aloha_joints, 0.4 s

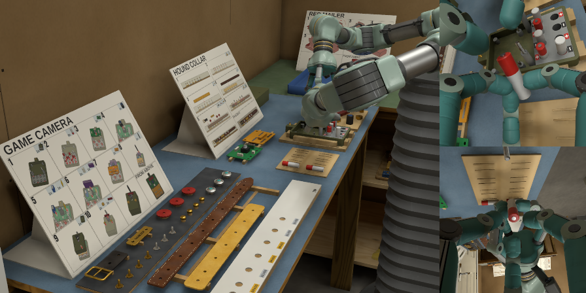R joints 67 20 -66 105 -120 92 78, 427 71 163, -14 56 -81, -85 35 39, 26, tips 0 -21 147, 18 11 146, -18 11 147. L joints 76 60 -108 120 -74 14 -140, 428 104 109, 22 -83 -51, -97 -26 0, 7, tips 0 20 133, 7 -5 132, -5 -5 132. Torso joints 428. Base. Camera 70 1642 663, 37 -85 -38, -92 -40 0
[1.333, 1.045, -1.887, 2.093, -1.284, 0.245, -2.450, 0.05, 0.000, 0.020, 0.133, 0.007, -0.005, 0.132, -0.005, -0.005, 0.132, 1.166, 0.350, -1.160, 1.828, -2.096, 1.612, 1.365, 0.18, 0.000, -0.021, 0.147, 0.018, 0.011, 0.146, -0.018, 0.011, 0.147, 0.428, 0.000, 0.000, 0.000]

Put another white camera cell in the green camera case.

[1.335, 1.044, -1.890, 2.095, -1.287, 0.242, -2.444, 0.00, 0.000, 0.010, 0.127, -0.003, 0.002, 0.124, 0.005, 0.004, 0.122, 1.166, 0.333, -1.183, 1.841, -2.140, 1.605, 1.397, 0.18, 0.000, -0.021, 0.147, 0.018, 0.011, 0.146, -0.018, 0.011, 0.147, 0.428, 0.000, 0.000, 0.000]
